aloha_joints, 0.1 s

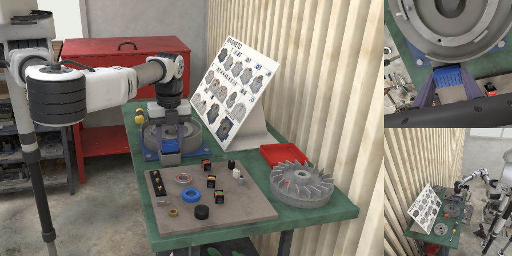R joints 66 93 -94 134 -91 85 -36, 585 4 47, 1 0 -100, 97 25 1, 45. Torso joints 666. Base. Camera 636 -888 519, 1 90 -43, 100 0 2
[1.160, 1.630, -1.641, 2.347, -1.584, 1.476, -0.636, 0.41, 0.666, 0.000, 0.000, 0.000]

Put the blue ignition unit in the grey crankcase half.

[1.159, 1.619, -1.670, 2.341, -1.609, 1.464, -0.641, 0.32, 0.665, 0.000, 0.000, 0.000]
